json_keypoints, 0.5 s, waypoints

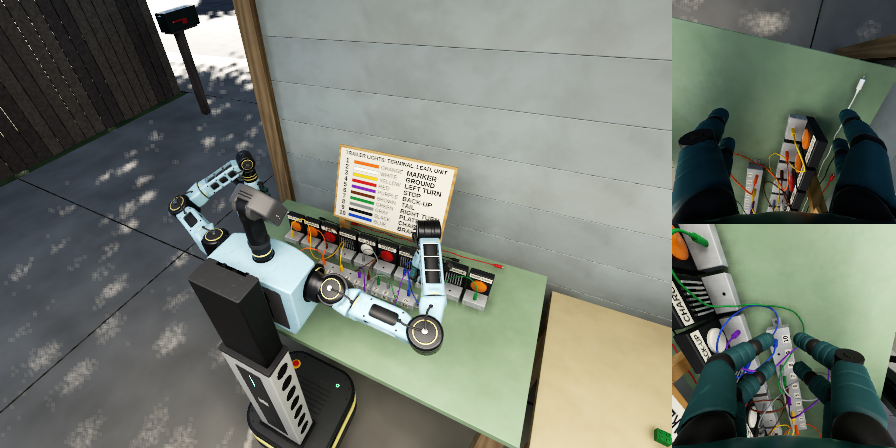R 327 -421 195, 0 0 -100, -98 18 0, 19, tips 19 -18 131, 19 18 131, -19 18 131, -19 -18 131. L 402 347 225, 1 0 -100, 98 18 0, 112, tips 19 66 131, 19 -66 131, -19 -65 132, -19 66 132. Base. Camera -457 -611 1154, 63 41 -66, 48 -87 -9
{"right": {"points": [327.0, -420.9, 315.0, 346.3, -424.6, 195.1, 308.0, -417.6, 195.0], "thumb": [18.6, -17.7, 131.1], "index": [18.6, 17.5, 131.1], "middle": [-18.6, 17.9, 131.3], "ring": [-18.6, -17.5, 131.5]}, "left": {"points": [401.3, 347.4, 344.9, 466.7, 358.8, 225.2, 337.1, 335.6, 224.6], "thumb": [18.6, 65.9, 131.1], "index": [18.6, -65.9, 131.1], "middle": [-18.6, -65.5, 131.6], "ring": [-18.6, 65.7, 131.6]}, "base": [0.0, 0.0, 0.000]}

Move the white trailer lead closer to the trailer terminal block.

{"right": {"points": [327.1, -420.9, 314.9, 346.3, -424.6, 194.9, 308.3, -417.7, 194.9], "thumb": [18.6, -16.9, 131.1], "index": [18.6, 16.8, 131.1], "middle": [-18.6, 18.0, 131.3], "ring": [-18.6, -18.1, 131.5]}, "left": {"points": [509.7, 369.9, 333.9, 555.7, 369.1, 213.9, 464.3, 361.7, 214.0], "thumb": [18.6, 42.4, 127.8], "index": [18.6, -43.2, 129.4], "middle": [-18.6, -43.3, 129.8], "ring": [-18.6, 41.6, 127.5]}, "base": [-0.2, 0.0, 0.000]}
